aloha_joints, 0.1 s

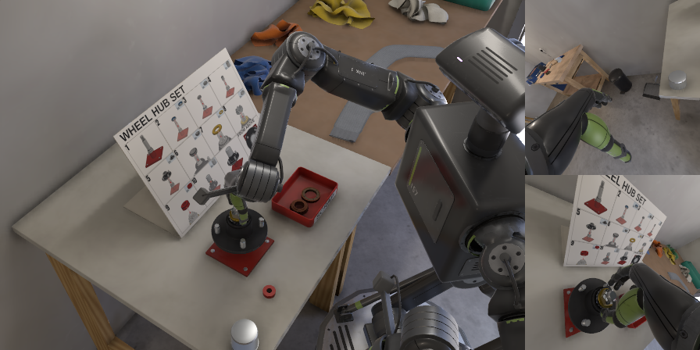R joints 118 8 -115 86 -78 106 -31, 477 -90 145, -1 -1 -100, 15 -99 0, 46, tips 15 16 124, 24 78 125, 6 77 125, -10 41 65, -21 39 59. L joints 51 73 -11 122 77 -101 34, 400 362 224, 0 0 -100, -100 0 0, 96, tips 15 12 123, 21 -106 124, 4 -106 125, -13 -107 122, -28 -104 102. Torso joints 337. Base. Camera 539 612 989, -11 -68 -72, -99 16 0
[0.885, 1.271, -0.194, 2.127, 1.350, -1.770, 0.600, 1.00, 0.015, 0.012, 0.123, 0.021, -0.106, 0.124, 0.004, -0.106, 0.125, -0.013, -0.107, 0.122, -0.028, -0.104, 0.102, 2.057, 0.141, -2.008, 1.510, -1.362, 1.849, -0.540, 0.48, 0.015, 0.016, 0.124, 0.024, 0.078, 0.125, 0.006, 0.077, 0.125, -0.010, 0.041, 0.065, -0.021, 0.039, 0.059, 0.337, 0.000, 0.000, 0.000]

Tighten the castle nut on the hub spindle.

[0.887, 1.271, -0.195, 2.128, 1.350, -1.771, 0.601, 1.00, 0.015, 0.012, 0.123, 0.021, -0.106, 0.124, 0.004, -0.106, 0.125, -0.013, -0.107, 0.122, -0.028, -0.104, 0.102, 2.083, 0.204, -1.995, 1.655, -1.488, 1.761, -0.714, 0.48, 0.015, 0.017, 0.124, 0.023, 0.078, 0.125, 0.005, 0.077, 0.125, -0.010, 0.040, 0.066, -0.021, 0.039, 0.059, 0.337, 0.000, 0.000, 0.000]
